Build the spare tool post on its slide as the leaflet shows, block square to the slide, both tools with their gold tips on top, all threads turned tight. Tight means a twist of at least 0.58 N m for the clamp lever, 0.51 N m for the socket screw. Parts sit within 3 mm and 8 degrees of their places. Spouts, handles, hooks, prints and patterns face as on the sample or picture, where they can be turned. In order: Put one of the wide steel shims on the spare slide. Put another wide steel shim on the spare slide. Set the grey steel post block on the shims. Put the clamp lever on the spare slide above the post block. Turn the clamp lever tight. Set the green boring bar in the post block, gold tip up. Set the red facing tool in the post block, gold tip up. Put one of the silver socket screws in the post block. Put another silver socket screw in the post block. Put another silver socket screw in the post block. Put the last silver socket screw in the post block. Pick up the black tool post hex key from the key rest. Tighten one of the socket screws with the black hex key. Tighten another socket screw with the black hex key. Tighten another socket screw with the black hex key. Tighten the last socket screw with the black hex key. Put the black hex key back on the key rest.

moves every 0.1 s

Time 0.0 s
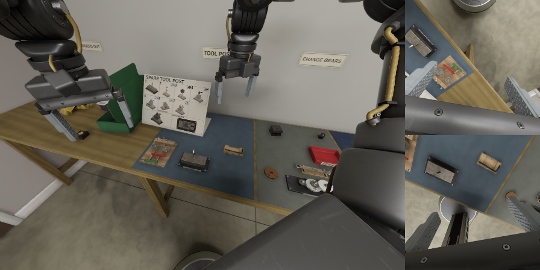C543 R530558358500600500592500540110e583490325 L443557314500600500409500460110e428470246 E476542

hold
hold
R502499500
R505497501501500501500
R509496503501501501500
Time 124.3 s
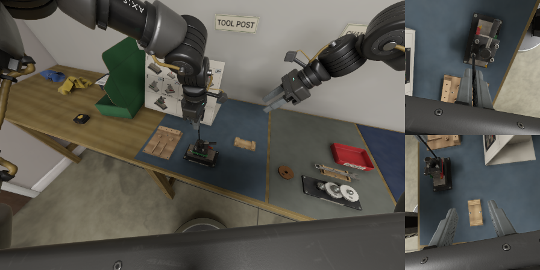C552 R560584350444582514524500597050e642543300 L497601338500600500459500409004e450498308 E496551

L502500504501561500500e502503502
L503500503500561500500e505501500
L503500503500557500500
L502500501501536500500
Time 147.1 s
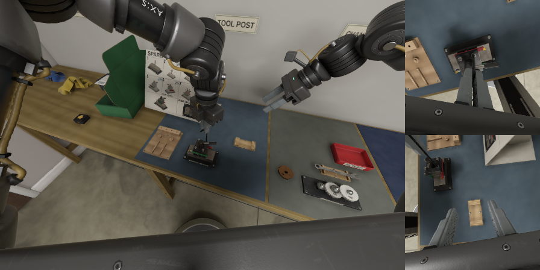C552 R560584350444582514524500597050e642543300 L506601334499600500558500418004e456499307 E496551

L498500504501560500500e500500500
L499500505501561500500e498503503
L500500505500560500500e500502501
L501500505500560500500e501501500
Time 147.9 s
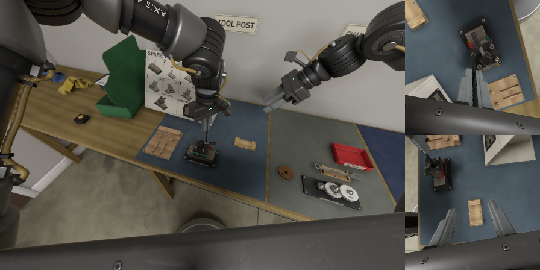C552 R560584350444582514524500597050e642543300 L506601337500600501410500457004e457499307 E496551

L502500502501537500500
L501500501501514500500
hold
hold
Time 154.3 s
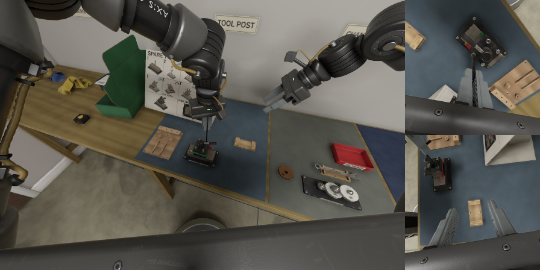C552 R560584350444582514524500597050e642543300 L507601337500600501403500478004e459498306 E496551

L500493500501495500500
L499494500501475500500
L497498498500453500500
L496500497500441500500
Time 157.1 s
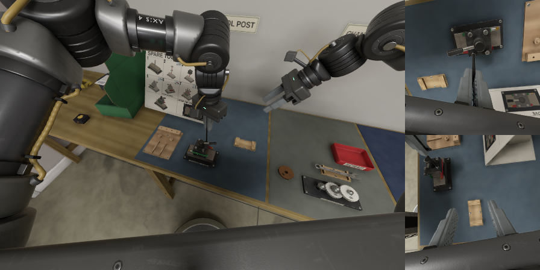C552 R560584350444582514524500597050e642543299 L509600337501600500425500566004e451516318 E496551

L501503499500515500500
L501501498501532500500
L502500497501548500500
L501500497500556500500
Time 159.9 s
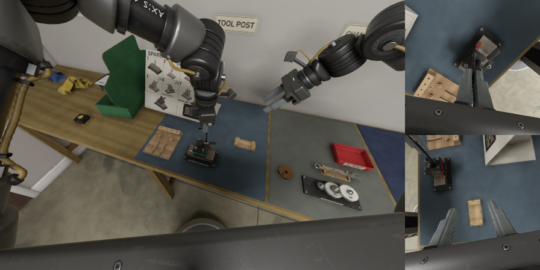C552 R560584351444582514524500597050e642543300 L505601335498600501510501400005e457499307 E496551

L500500500499497499500
L500500500499490499500
L500500500500492499500
hold
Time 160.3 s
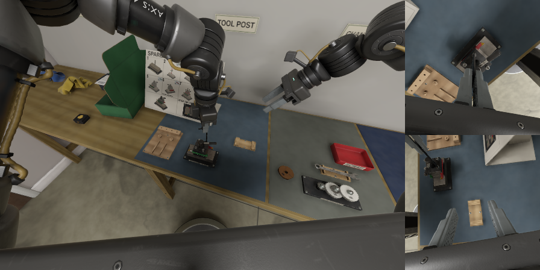C552 R560584350444582514524500597050e642543300 L505601335499600500519501402004e456499308 E496551

hold
hold
L501490500
L500479500500497500500
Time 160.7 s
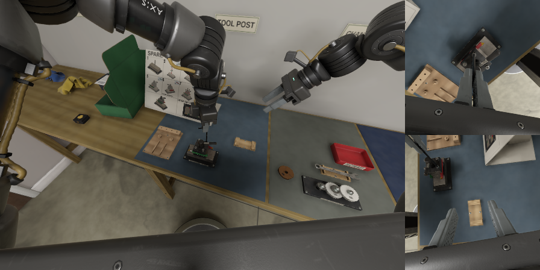C552 R560584350444582513524500597050e642543299 L505599335499600501520501402004e456499307 E496551

L500472500500484499500
L500475498500468499500
L500477498500454500500
L500478497500446500500e493496498
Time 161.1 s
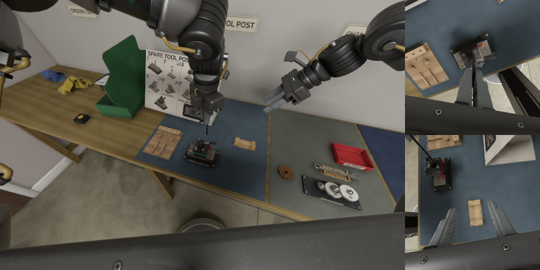C552 R560584350444582514524500597050e642543300 L506588335499600500565501424004e453495306 E496551

L500479495500441500500e492496498
L500481492500440500500e491499500
L499489488500440500500e491504505
L499498486500440499500e490508508
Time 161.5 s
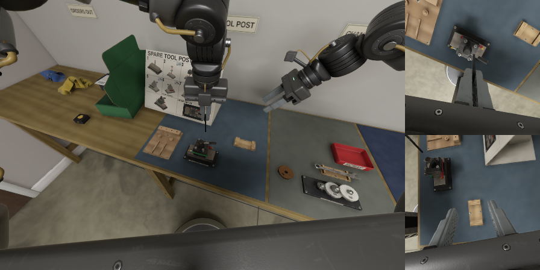C552 R560584351444582514524500597050e642543300 L505582331500600501600500500004e449495306 E496551

L499508487499440499500e491513511
L500515489499440500500
L500518491499441500500
L500518493499443500500e496519513
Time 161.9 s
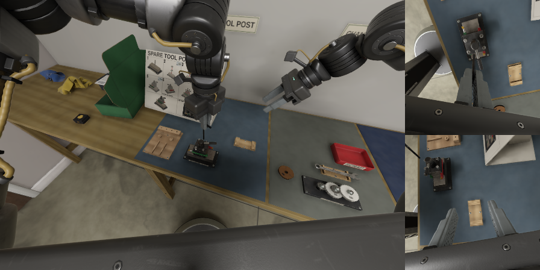C552 R560584350444582514524500597050e642543300 L505588326501600500565500576004e446502311 E496551

L500518494499448500500e499511507
L500518495500455500500e500509506
L500517497500464500500e499511507
L500514499500472499500
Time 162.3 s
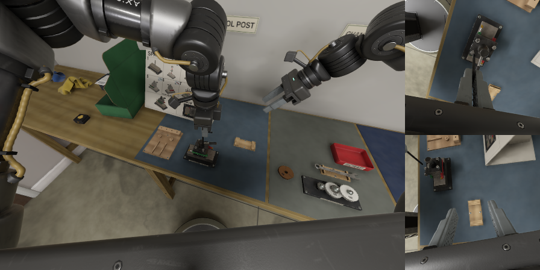C552 R560584350444582514524500597050e642543300 L505595325501600500511500599004e446507315 E496551

L500511499499481500500
L500507500500488500500
L500503499500494500500
hold
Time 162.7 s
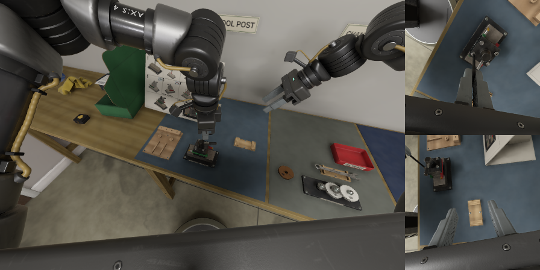C552 R560584350444582514524500597050e642543300 L505598325501600500495500600004e446510316 E496551

hold
hold
L500502501
L500504500
L501505500
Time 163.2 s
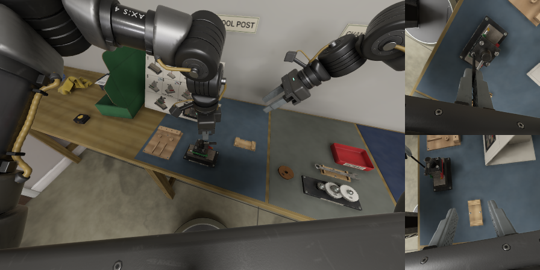C552 R560584350444582514524500597050e642543300 L505599325501600500495500600004e446511317 E496551

L501503500500503500500
L500502498500521500500
L499501497500541500500
L498501497500551500500e501490494
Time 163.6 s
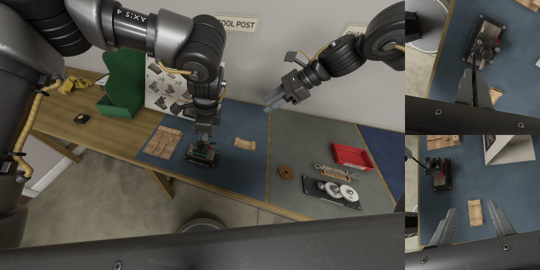C552 R560584350444582514524500597050e642543300 L506600324501600499524500597004e446511316 E496551

L498501497500552500500
L497500497500553500500
L497500497501553500500
L497501498500547500500e502490494
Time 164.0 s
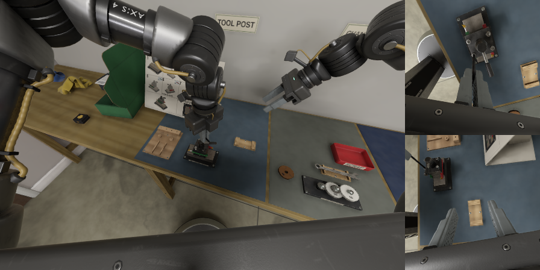C552 R560583350444582514524500597050e642542300 L504600323500600499585500553004e447506314 E496551

L497501499500537500500
L498501500500522500500
hold
hold
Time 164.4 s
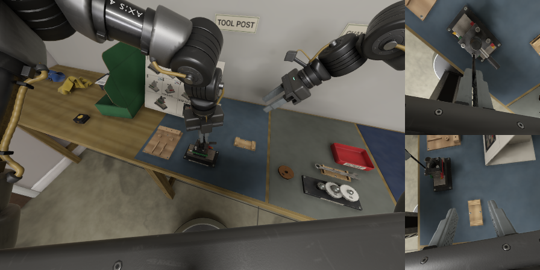C552 R560583351444582514524500597050e642542300 L504600323500600499598500521004e447504313 E496551

hold
L498500500500523500500
L497500500500546500500
L496500501500556500500e504488493
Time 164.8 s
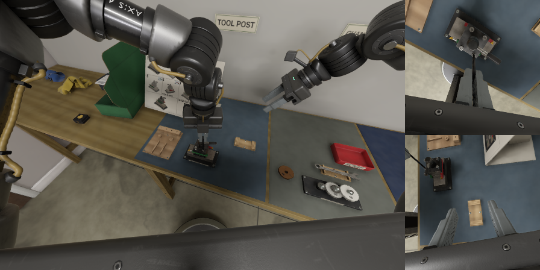C552 R560583350444582514524500597050e642542300 L503600323500600499599500489004e448503312 E496551

L496501501501556500500e505488492
L497501502501557500500e505489492
L497500503501558501500
L498500504500557501500
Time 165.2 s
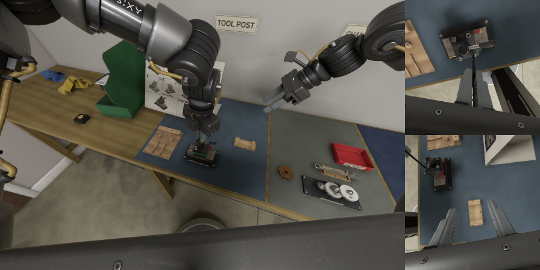C552 R560584350444582514524500597050e642543300 L502600324499600500560501420004e450499309 E496551

L499500504500557500500
L499500504500557500500e507491492
L500500504500557500500e508490491
L501500504501557500500e509491491
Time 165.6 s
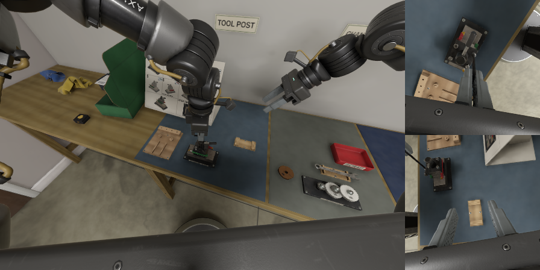C552 R560584350444582514524500597050e642543300 L502600325499600500482500402004e452495306 E496551

L502500503501557500500e509492491
L503500503500557500500e505497496
L503500503500557500500e502500500
L503500502500557500500
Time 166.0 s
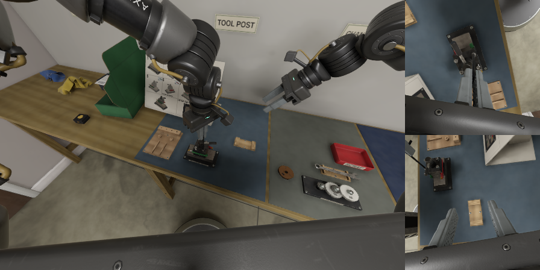C552 R560584350444582514524500597050e642543300 L503600326499600501416500447004e455493303 E496551

L503500501500554499500
L502500500501534499500
L501500500501513500500
hold
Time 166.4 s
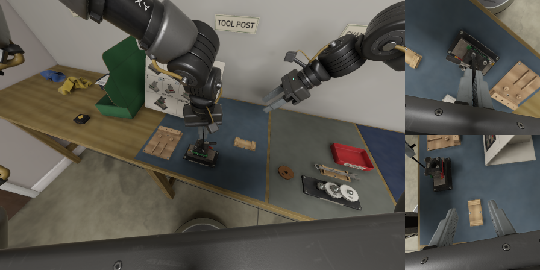C552 R560584350444582514524500597050e642543300 L504600327500600502400501495004e456492302 E496551

hold
L500496500
L500493500500496500500
L498494500500475500500
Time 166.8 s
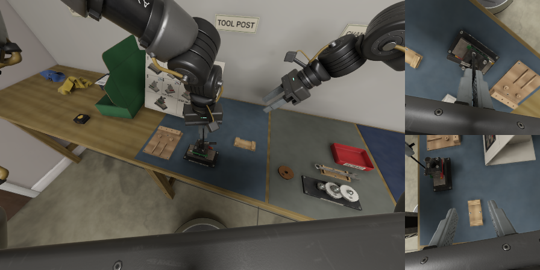C552 R560584350444582514524500597050e642543300 L504599327500600501400500493004e456492301 E496551

L497498499500453500500
L496500498500441500500
L496500498500439500500e491507507
L497500497500439500500e492507507
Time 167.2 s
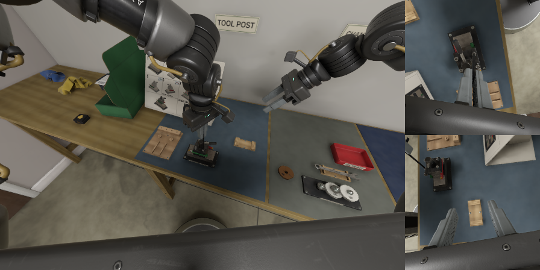C552 R560584350444582514524500597050e642543299 L502599326499600501433500426004e452494304 E496551

L498500496500439500500
L499500495500439500500
L499500496500438500500e494508507
L500500496500437500500e495508506
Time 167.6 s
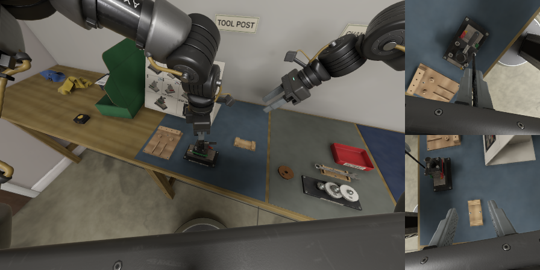C552 R560584350444582514524500597050e642543300 L502598325499600500515501401004e449498308 E496551

L501500496500438500500e495509507
L502500496500439500500e496510508
L503500497500439500500e497510508
L503500498500438500500
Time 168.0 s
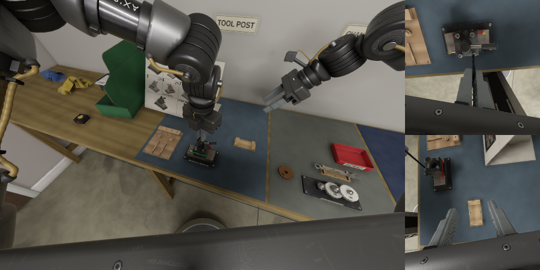C552 R560584350444582514524500597050e642543300 L502599323499600500586501449004e447502311 E496551

L504500498500438500500
L504500499499438500500
L504500500499438500500e499510506
L504500502500438500500e499509505
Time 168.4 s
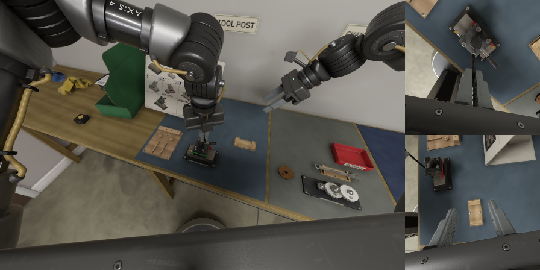C552 R560584350444582514524500597050e642543300 L504599323500600499594500535004e446507314 E496551

L503500502500438500500e500510505
L502500502500438500500
L502500503500438500500e500508504
L502500504500438500500e502501500
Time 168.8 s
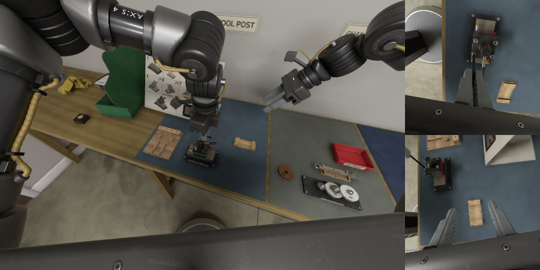C552 R560584350444582514524500597050e642543300 L505598324501600499531500595004e446511316 E496551

L501500504500439500500e501501500
L499499504500439500500e500498499
L498500503499442500500e499499500
L498503502499462500500
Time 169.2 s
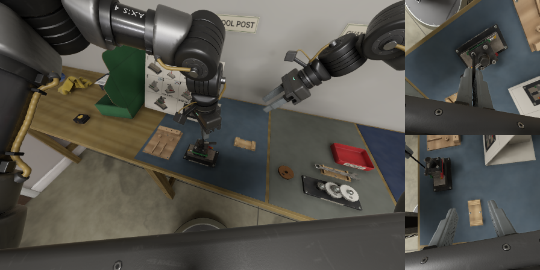C552 R560584350444582514524500597050e642543300 L505598326501600500447500585004e446510316 E496551

L500506500500487500500
L500505500500504500500
L500503499500515500500
L501501497500533500500
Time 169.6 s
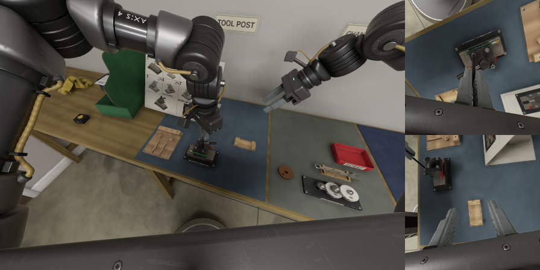C552 R560584350444582514524500597050e642543300 L505600326501600500445501583004e446512317 E496551

L501501496500550500500e504491495
L500500495500559500500e503492496
L499500496500560500500e501493496
L498500496500560500500e502492495
